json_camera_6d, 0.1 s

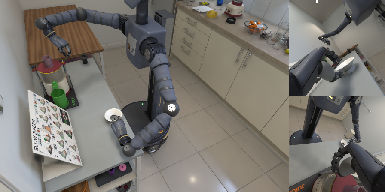R -525 -282 1250, -1 72 69, 93 27 -27, 18, tips 15 29 124, 25 61 126, 6 62 125, -10 43 55, -22 42 51. L -164 162 1141, -38 -9 92, 23 95 19, 30, tips 15 -24 124, 23 -69 126, 6 -69 125, -10 -40 66, -21 -39 60. Base. Camera 1718, 4 -72 -69
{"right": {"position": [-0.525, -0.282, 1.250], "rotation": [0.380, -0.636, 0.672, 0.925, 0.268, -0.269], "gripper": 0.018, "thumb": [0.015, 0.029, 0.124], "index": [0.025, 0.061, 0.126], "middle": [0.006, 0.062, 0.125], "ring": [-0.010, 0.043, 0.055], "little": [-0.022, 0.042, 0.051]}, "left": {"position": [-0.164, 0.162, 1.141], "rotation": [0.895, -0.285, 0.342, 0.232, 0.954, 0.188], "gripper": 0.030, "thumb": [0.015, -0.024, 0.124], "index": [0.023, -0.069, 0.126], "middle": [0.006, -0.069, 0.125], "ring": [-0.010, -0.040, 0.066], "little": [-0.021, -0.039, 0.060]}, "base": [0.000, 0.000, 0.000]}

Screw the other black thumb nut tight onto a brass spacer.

{"right": {"position": [-0.542, -0.274, 1.215], "rotation": [0.327, -0.647, 0.689, 0.945, 0.234, -0.228], "gripper": 0.003, "thumb": [0.018, 0.047, 0.119], "index": [0.022, 0.049, 0.122], "middle": [0.006, 0.056, 0.123], "ring": [-0.010, 0.044, 0.055], "little": [-0.022, 0.042, 0.051]}, "left": {"position": [-0.164, 0.162, 1.141], "rotation": [0.896, -0.284, 0.342, 0.231, 0.955, 0.188], "gripper": 0.030, "thumb": [0.015, -0.024, 0.124], "index": [0.023, -0.069, 0.126], "middle": [0.006, -0.070, 0.125], "ring": [-0.010, -0.040, 0.066], "little": [-0.021, -0.039, 0.060]}, "base": [0.000, 0.000, 0.000]}
